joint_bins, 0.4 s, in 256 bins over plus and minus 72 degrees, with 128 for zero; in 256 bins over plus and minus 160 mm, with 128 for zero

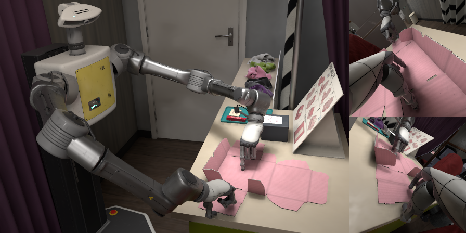R joints 79 60 -114 79 16 24 69, 729 -233 861, 14 22 -97, 51 82 26, 30, tips 14 19 122, 17 83 123, 7 47 80, -11 43 71. L joints 64 29 -48 67 92 -72 -51, 734 68 864, 1 -1 -100, 0 100 -1, 71, tips 9 8 134, 16 -111 134, 7 -47 80, -11 -44 71. Torso joints 692. Base. Camera 995 -1055 1581, -41 81 -41, 91 42 -7

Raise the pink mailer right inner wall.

128 127 129 129 128 126 129 75 128 128 128 128 128 128 128 128 128 128 128 128 128 128 128 128 128 128 128 137 128 128 128 128 128 128 128 128 128 128 128 128 128 128 128 128
